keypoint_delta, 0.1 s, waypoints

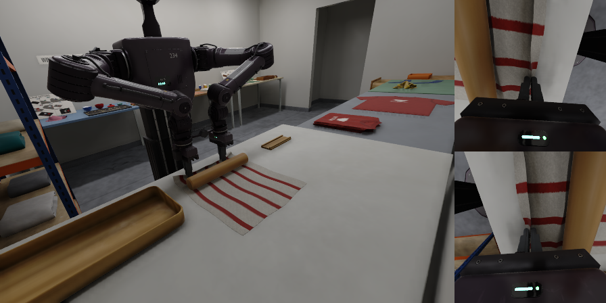R -187 399 714, 0 100 0, 66 0 -75, 3. L -54 399 833, 0 100 0, -66 0 75, 3. Base. Camera 1273, -3 40 91, 100 8 0

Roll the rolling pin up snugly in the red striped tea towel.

R517438478499499504504499497 L520438478498500504504499498 B500500500
